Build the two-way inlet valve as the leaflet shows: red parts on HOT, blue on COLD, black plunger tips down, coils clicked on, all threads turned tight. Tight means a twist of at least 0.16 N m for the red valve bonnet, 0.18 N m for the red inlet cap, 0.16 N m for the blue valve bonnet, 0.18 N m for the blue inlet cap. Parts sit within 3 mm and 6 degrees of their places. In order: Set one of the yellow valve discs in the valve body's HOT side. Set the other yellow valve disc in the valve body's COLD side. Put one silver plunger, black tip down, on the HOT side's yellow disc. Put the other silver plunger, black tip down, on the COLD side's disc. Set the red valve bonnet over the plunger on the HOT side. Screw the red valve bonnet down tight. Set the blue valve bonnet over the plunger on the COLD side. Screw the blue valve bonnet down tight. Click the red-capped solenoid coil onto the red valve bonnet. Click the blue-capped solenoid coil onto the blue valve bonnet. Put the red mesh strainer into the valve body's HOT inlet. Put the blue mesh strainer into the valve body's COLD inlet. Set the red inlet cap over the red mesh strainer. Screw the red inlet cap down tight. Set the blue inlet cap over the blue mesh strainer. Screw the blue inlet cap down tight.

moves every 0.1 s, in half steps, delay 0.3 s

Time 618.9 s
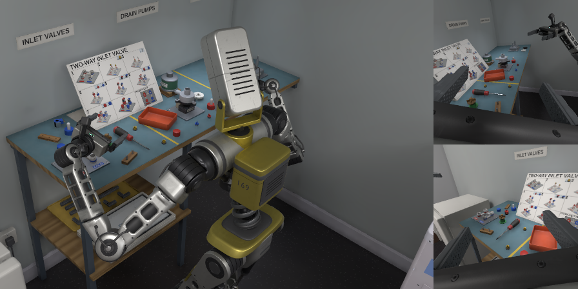C535 R516723675401507491490487599110e597774641 L429714576538507592586534462110e444761489

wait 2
R494500499498498498500
R487500493496496496500e493496511
R479500490496494494500e487496517
R471500484493492493500e484494525
R462500481491490489500e483488534
R458502477489488487500e479484538
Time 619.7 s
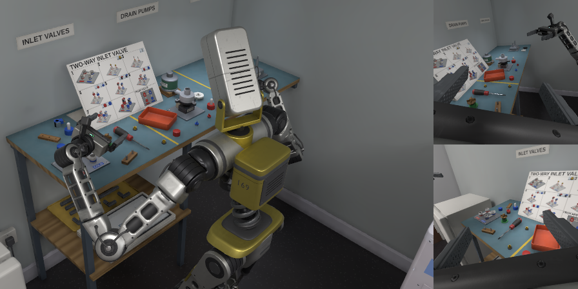C535 R514723674401509489488490599110e597773642 L429714576538507592586534462110e444761489

R456504476489488483500e477480542
R454506472488488477500e476474548
R451508470490490473500e474468550
R454512472490494471500e474464550
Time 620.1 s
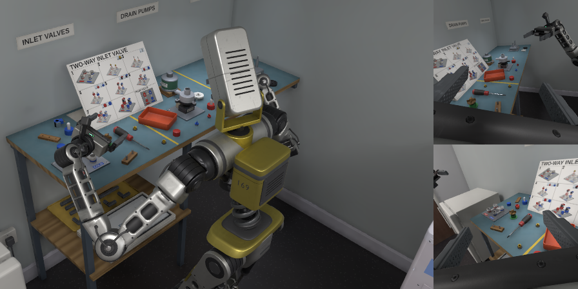C535 R505723669404518479478499598110e591770651 L429714576538507592586534462110e444761489

R458516473491498467500e476460550
R462520479491502465500e478454548
R469524485493508462500e482448546
R475530492495514460500
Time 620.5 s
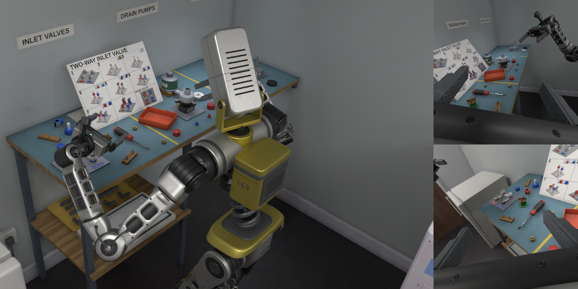C535 R495726662411537472475512596110e586762662 L429714576538507592586534462110e444761489

R484532501497520460500
R491532513499526460500e493438535
R500532524501532462500e503432532
R509532535503538464500e506436526
